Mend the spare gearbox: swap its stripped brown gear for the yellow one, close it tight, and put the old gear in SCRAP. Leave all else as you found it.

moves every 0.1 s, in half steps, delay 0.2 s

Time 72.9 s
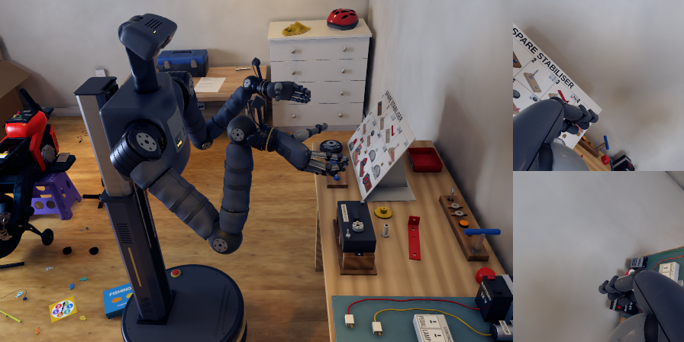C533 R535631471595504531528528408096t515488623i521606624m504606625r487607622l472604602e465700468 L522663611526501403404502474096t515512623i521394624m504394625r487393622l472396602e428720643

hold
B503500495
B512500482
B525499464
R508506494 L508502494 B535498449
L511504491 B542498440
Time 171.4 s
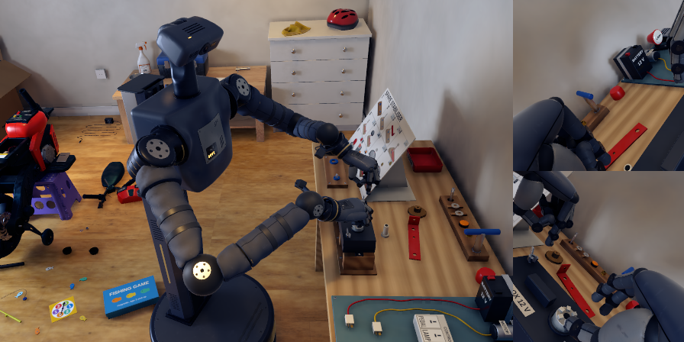C533 R556707483527594521589467533038t561557612i526611620m506609629r488549602l480541579e456687423 L574707521522594475421533551000t521456580i517452624m506456574r490460566l478462560e524697620

Rt490516487i500506494m499508493r500526487l495538486
Rt498499502i497494506m500492507r501504496l500512491
Rt498486510i491464523m499453522r501480511l501496503
Rt489473513i491430527m500410504r504432510l506461514
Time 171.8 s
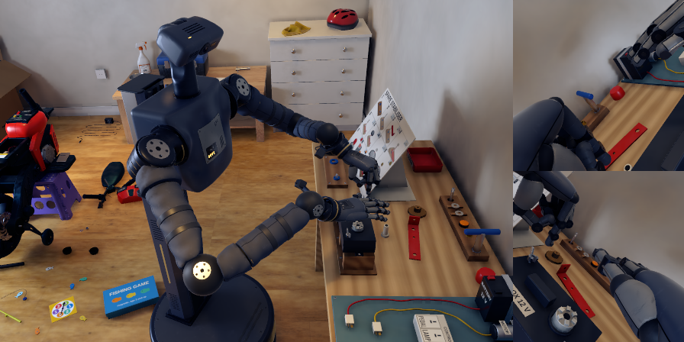C533 R556707483527594521589467533028t559602575i526640601m504651605r483637604l460617591e456687423 L574707521522594475421533551000t521456580i517452624m506456574r490460566l478462560e524697620

Rt477461508i495423515m502407466r506408477l515426496
Rt467455495i499443501m503442453r506428452l516430467
Rt476468495r503470457l505460459
Rt486483495i500490497l505491472
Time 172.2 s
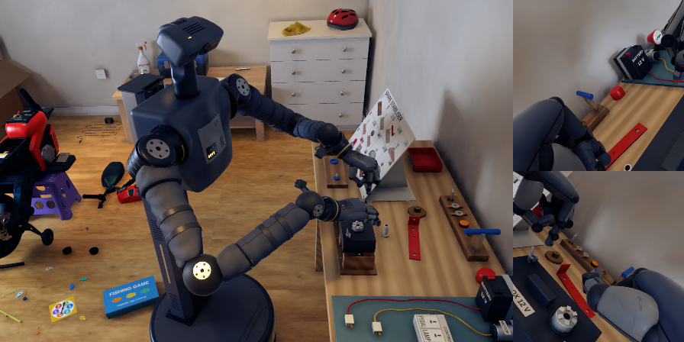C533 R556707483527594521589467533000t542571588i517566629m505551599r488553602l473560598e456687423 L574707521522594475421533551000t521456580i517452624m506456574r490460566l478462560e524697620

Rt493494497m500499494r500499493
R500502500m500500495r500500495l502501496 L502502501
R498514499t498498498i500499500 L502512501498500499500
R498526499 L499524502
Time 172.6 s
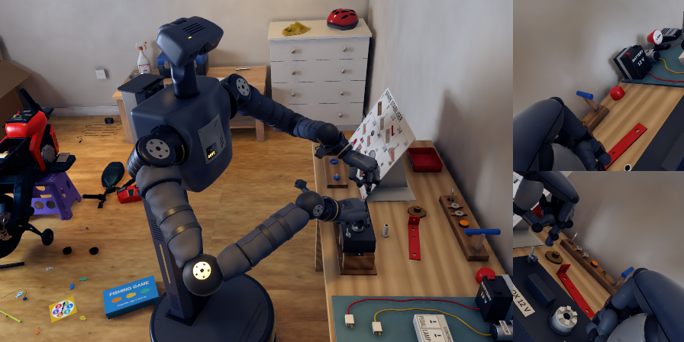C533 R556707483527594521589467533000t523546581i517548624m506543577r490540569l477538561e456687423 L574707521522594475421533551000t521456580i517452624m506456574r490460566l478462560e524697620

R498532499498502499500 L499532502e491504510
R500534500 L500534500
R500532500 L500532500
R498528499 L498528499
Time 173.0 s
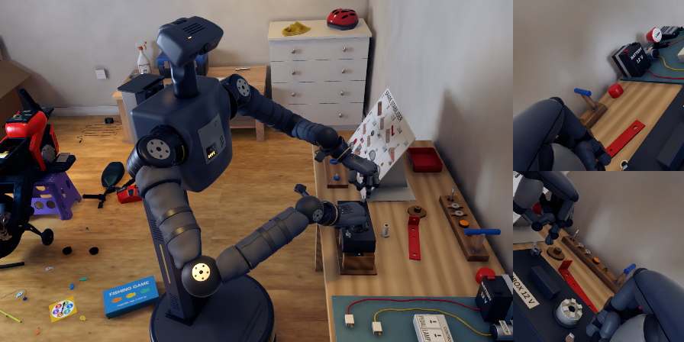C533 R556712483527594520589467533000t522544580i517548625m506544574r490540567l478539560e454690424 L574712522523594474421533551000t521456580i517452624m506456574r490460566l478462560e522698622

R496514493 L494516494
R495504484 L486504490
R493500483 L485498489
R491500487 L485498493
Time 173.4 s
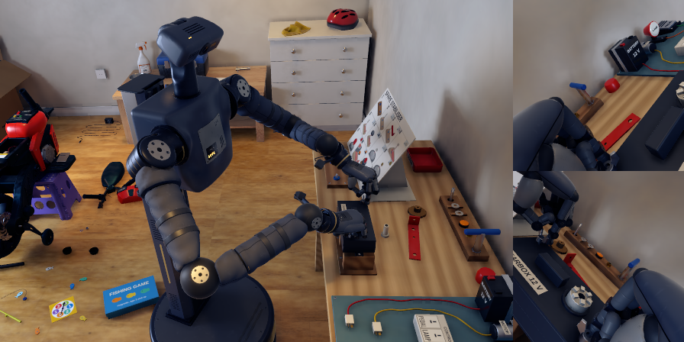C533 R555717482528594520589467533000t522544580i517548625m506544574r490540567l478539560e452691423 L574717521523594474421533551000t521456580i517452624m506456574r490460566l478462560e521701621

R490500491 L484500497
R487500494 L484500499
R482498497 L480500502
R480498498 L479500506i500502499
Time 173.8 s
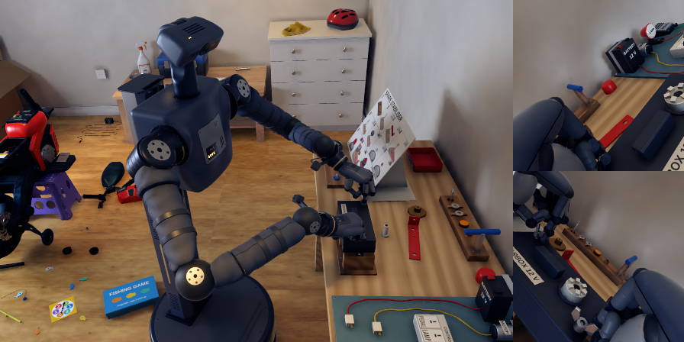C533 R554717479528594520589467533000t522544580i517550625m506544574r490540567l478539560e450690422 L571717520523594474421533551000t521456580i517450625m506456574r490460566l478462560e520702621

R479500506i501497499 L483500514
R481500515i501496499e491500495 L490500520i500503499
R487500523 L499500525i501504499
R493498529 L508500528i501505499
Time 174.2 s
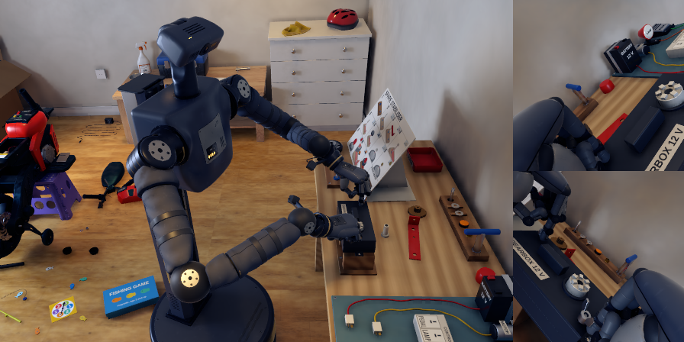C533 R550717479528594520589467532000t522544580i517550625m506544574r490540567l478539560e447690421 L567717521522594474421533551000t521456580i517448626m506456574r490460566l478462560e518701623

R501498532i500497499 L518500529
R509498532i500499500 L527500527i500504499
R517500526 L528500517
R523500515 L530498505
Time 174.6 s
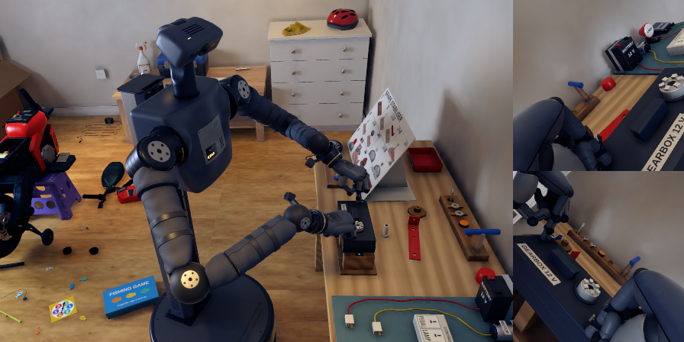C533 R549717484528594520589467532000t521544580i518545624m506544574r490540567l478539560e449692423 L568717525522594474421533551000t521456580i518454624m506456574r490460566l478462560e518699627

R522500503 L525500493i499498501
R523500494 L519500485
R519500485 L512500481i499496501
R515500479 L505502476
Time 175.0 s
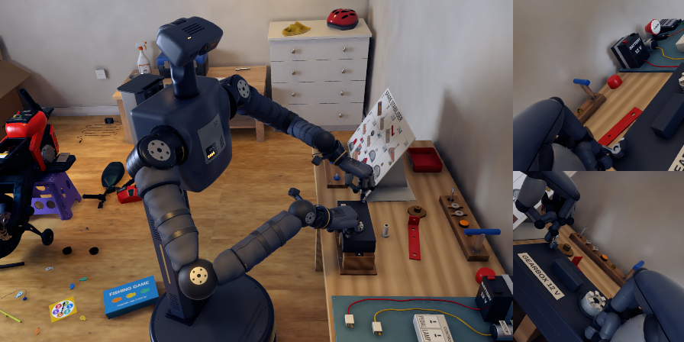C533 R553717487527594520589467533000t521544580i518544623m506544574r490540567l478539560e453692425 L574717526523594474421533551000t521456580i518457623m506456574r490460566l478462560e519699626

R508500473i499502501 L495502475
R504502468 L486500477i499497501
R497502461t499500500i499503501 L477500478i499496501
R485502466i499502500 L471502479i499496501
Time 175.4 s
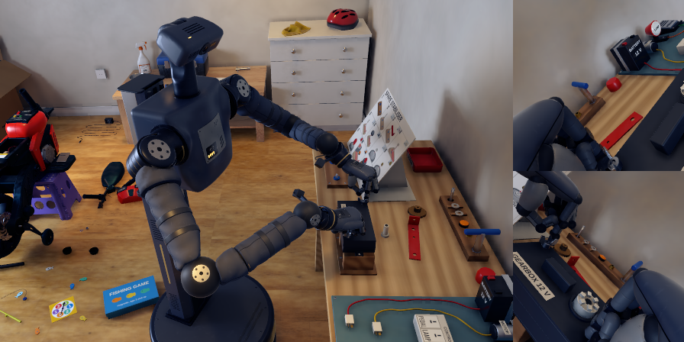C533 R555717485527594520589467533000t522544580i517546624m506544574r490540567l478539560e453691424 L574717523523594474421533551000t521456580i518455624m506456574r490460566l478462560e520701622

R477500478 L468502488i499496501
R476500490 L468502501
R477500506i501495498 L477502514
R479500513i500496499 L485500521
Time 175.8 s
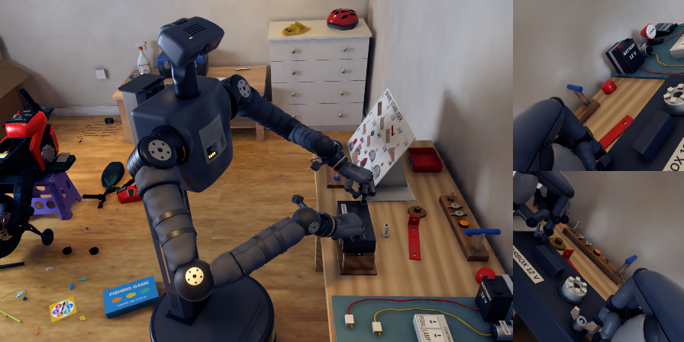C533 R552717479528594520589467532000t521544580i517552625m506544574r490540567l478539560e448690421 L570717519523594474421533551000t521456580i517451625m506456574r490460566l478462560e519702621

R486500519i500496499 L495500524
R490500526i500496499 L503500526i499500500e498482529
R496500534502498501500 L513500527
R505500539i500497499 L522500530i499500500
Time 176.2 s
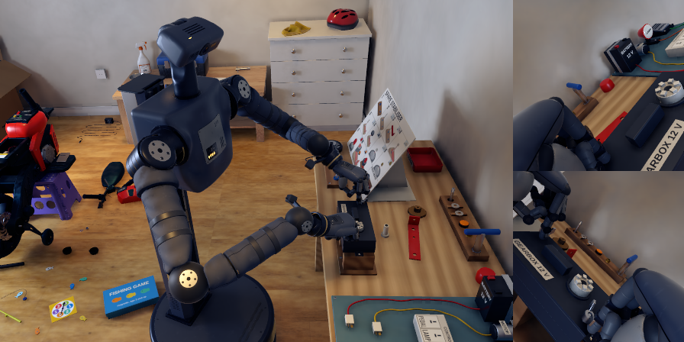C533 R549717480528594519589467532000t521544580i517551625m506544574r490540567l478539560e447691421 L567717522522594473421533551000t521456580i517450625m506456574r490460566l478462560e518700625

R513500531 L531502522
R520500523 L531502509i499498501
R523502507 L526500496
R522502496 L523500486
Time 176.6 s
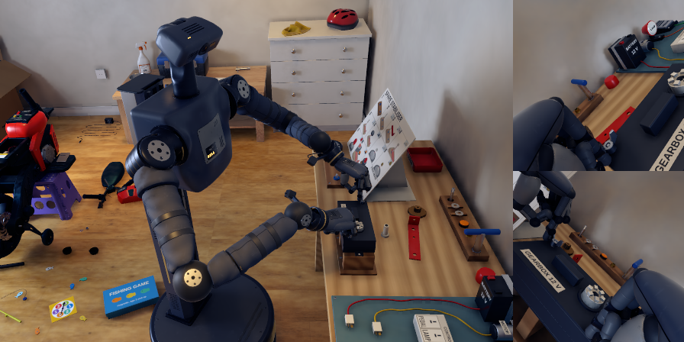C533 R550717487527594520589467533000t521544580i518544623m506544574r490540567l478539560e451693424 L571717527523594474421533551000t521456580i517453624m506456574r490460566l478462560e518698628

R521502487 L515500479i499497501
R518502482i499503501 L507500477i499498501
R511500476 L499500477i499498501
R505500470i499504501 L491500476i499496501
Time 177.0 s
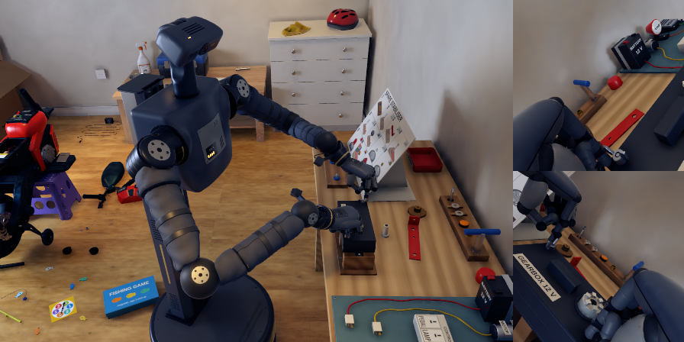C533 R554717486527594520589467533000t521544580i518544623m506544574r490540567l478539560e453692425 L575717525523594474421533551000t521456580i517453624m506456574r490460566l478462560e520699624

R497502468 L481502480
R488502471i499503501 L476500482i499498501
R481500480i499503501 L473500492i499499500
R477498487i500497499 L471500499i499499500
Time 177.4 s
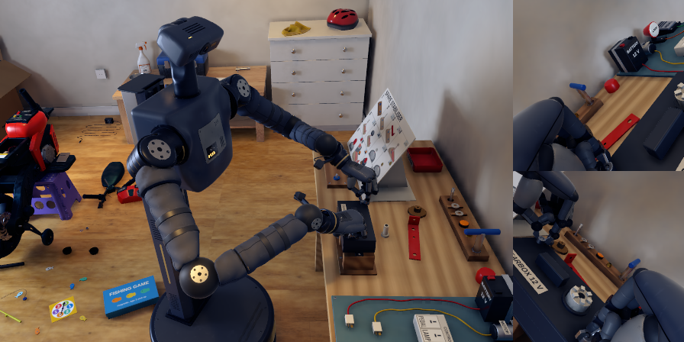C533 R555717481527594520589467533000t521544580i517550625m506544574r490540567l478539560e451690423 L573717521523594474421533551000t521456580i517449625m506456574r490460566l478462560e520701621

R478500497i501494498 L474500509i500503499
R479500508i501492497 L481502515
R480500517i501491497 L490502520
R485498523i501491497 L497500524i500503499
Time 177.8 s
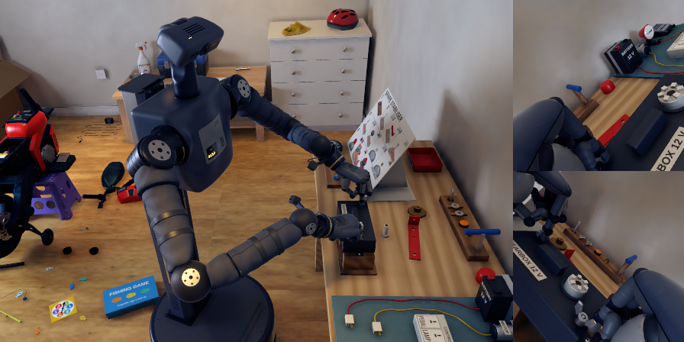C533 R551717479528594520589467532000t521544580i516552626m506544574r490540567l478539560e447690421 L568717521523594474421533551000t521456580i517449625m506456574r490460566l478462560e518702622

R493498529i501491497 L507500525
R503500532i501495498 L518500529
R511502531i501495498 L524500524
R515502526 L529500515
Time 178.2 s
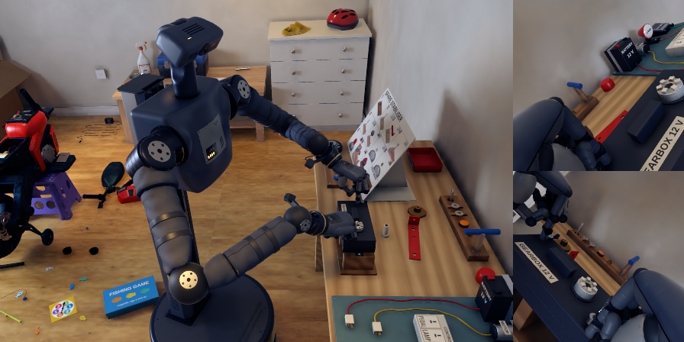C533 R549717483528594520589467532000t521544580i518543622m506544574r490540567l478539560e448692422 L568717524522594474421533551000t521456580i517453624m506456574r490460566l478462560e518700627

R521502515 L529500502i500498501
R522500503 L524500491
R521500492e515490500 L517500484i499497501
R519500485i500501500e509488497 L510500480i499495502
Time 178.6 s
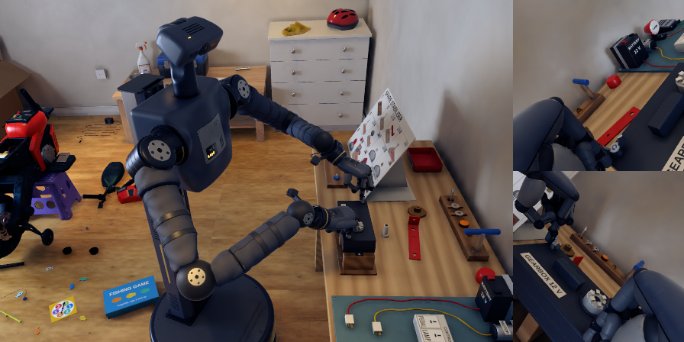C533 R552717487527594520589467533000t521544580i519538621m506544574r490540567l478539560e452693425 L573717527522594474421533551000t521456580i518456623m506456574r490460566l478462560e519698627

R515500477i499502501e502490494 L501500475i499494502
R509502471i499503501e495490490 L495500475i499494502
R501502463i499505502 L486500477i499495502
R494502458498502499500 L478500476
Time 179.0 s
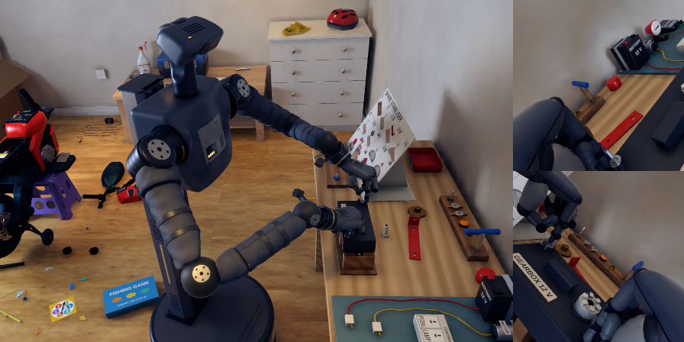C533 R555717486527594521588467533000t521544580i519540621m506544574r490540567l478539560e453691424 L575717523523594474421533551000t521456580i517453624m506456574r490460566l478462560e520700622

R483500468i500498499 L474500484
R477498480i500498499 L470500495i499498500
R476498497i500497499 L473500506i500503499e494498513
R477498506 L479500514i501506498
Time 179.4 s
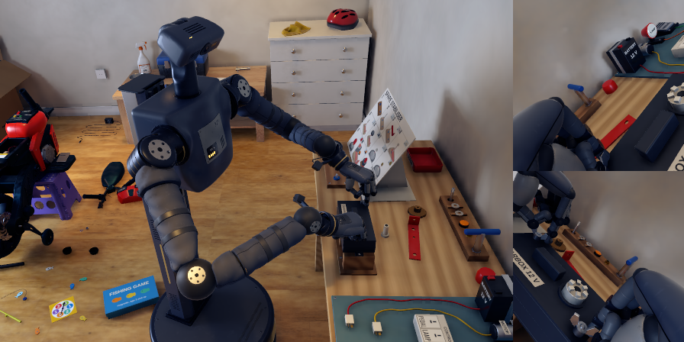C533 R553717479528594520589467532000t521544580i517548624m506544574r490540567l478539560e449689421 L571717519523594474421533551000t521456580i516447626m506456574r490460566l478462560e519702620

R481500513i501495498 L486500519i501506499
R486500519i501493497 L494500521i501506498
R491498516i502491496 L499500518i501506498
Ri501494498 Li501508498
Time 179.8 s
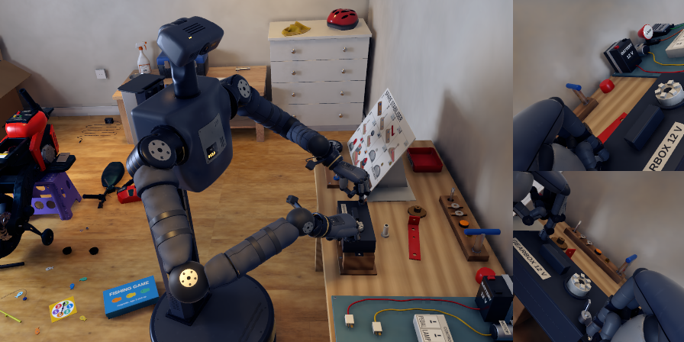C533 R549717480528594520589467532000t521544580i517547624m506544574r490540567l478539560e447690421 L567717522522594474421533551000t521456580i517447626m506456574r490460566l478462560e518701624

Ri501495498 Li500505499
Ri500497499
R499500504
R498500512 L508500509
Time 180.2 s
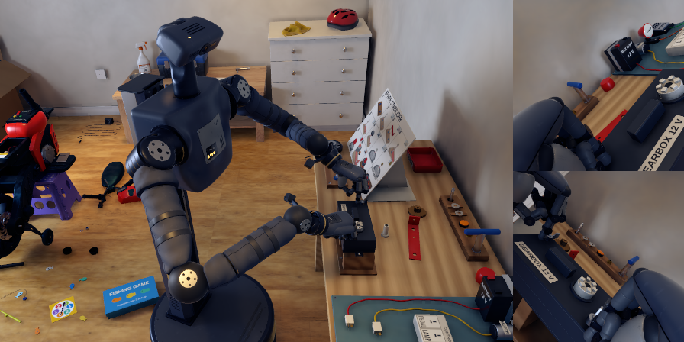C533 R549717481528594520589467532000t521544580i519539621m506544574r490540567l478539560e447691421 L567717524522594474421533551000t521456580i517452624m506456574r490460566l478462560e518700625

R502500521i501498498 L514500517i500499500
R509502526i500501500 L519500519
R514502523i500501500 L526500516i500499500
R519500514i499506503 L527500506i499496501
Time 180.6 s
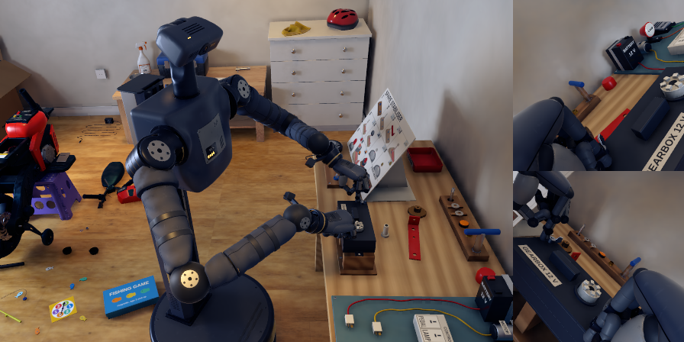C533 R549717484528594520589467532000t521544580i520537620m506544574r490540567l478539560e449692423 L568717525523594474421533551000t521456580i518455623m506456574r490460566l478462560e518699627

R522500505i498509504 L525498495i499495502
R522500496 L521498487i498494502
R520500489 L516498482
R514498481 L505500478i499496501
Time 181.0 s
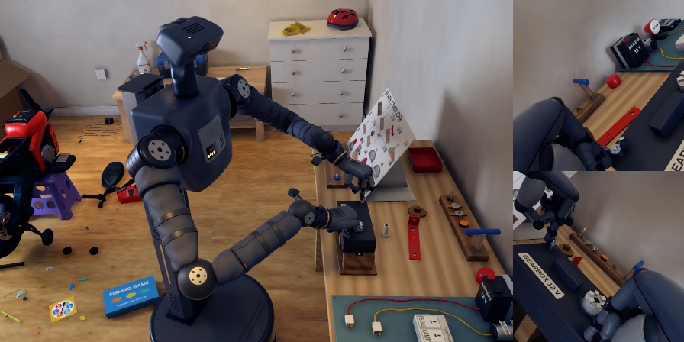C533 R553717487528594520589467533000t521544580i518545623m506544574r490540567l478539560e453692425 L573717526522594474421533551000t521456580i518456623m506456574r490460566l478462560e519698626

R509500478 L497500476
R501500475 L488500478i499496501
R496500474i499503501 L481500480
R491500474 L477500485i499495501
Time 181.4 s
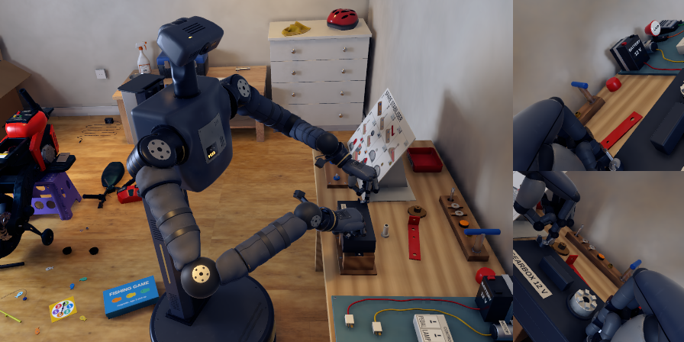C533 R555717484527594520589467533000t521544580i517547624m506544574r490540567l478539560e453691424 L575717522523594474421533551000t521456580i517454624m506456574r490460566l478462560e521700622

R485500481i500502501 L478500491i499496501
R483500488 L478500497
R483500495 L479500500
R485500500i500495499 L482502503
